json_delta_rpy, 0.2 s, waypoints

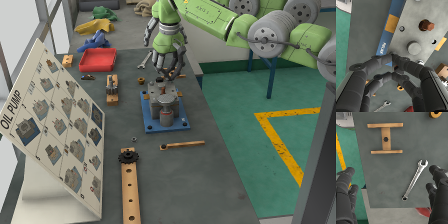R 444 -433 111, 0 0 -100, 100 1 0, 126, tips 18 -74 147, 18 74 146, -18 74 147, -18 -75 147. L 466 -179 95, 3 -10 -99, 94 34 0, 0, tips 18 6 146, 18 -7 146, -18 -6 145, -18 5 146. Base. Camera 584 834 606, -10 -84 -54, -99 12 -2

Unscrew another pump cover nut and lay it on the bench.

{"right": {"position": {"x": 0.4, "y": 0.3, "z": 0.0}, "thumb": {"thumb_x": 0.0, "thumb_y": -0.2, "thumb_z": -0.9}, "index": {"index_x": 0.0, "index_y": -0.4, "index_z": 0.2}, "middle": {"middle_x": 0.0, "middle_y": 0.9, "middle_z": 0.2}, "ring": {"ring_x": 0.0, "ring_y": 0.1, "ring_z": 0.1}}, "left": {"position": {"x": 6.7, "y": 5.1, "z": -1.9}, "rotation": {"roll": 0.1, "pitch": 0.0, "yaw": 29.5}, "thumb": {"thumb_x": 0.0, "thumb_y": -10.0, "thumb_z": -5.0}, "index": {"index_x": 0.0, "index_y": 17.0, "index_z": -8.0}, "middle": {"middle_x": 0.0, "middle_y": 15.0, "middle_z": -7.0}, "ring": {"ring_x": 0.0, "ring_y": -15.0, "ring_z": -8.0}}, "base": {"forward": 0.1, "left": 0.1, "turn_left": 0.0}}
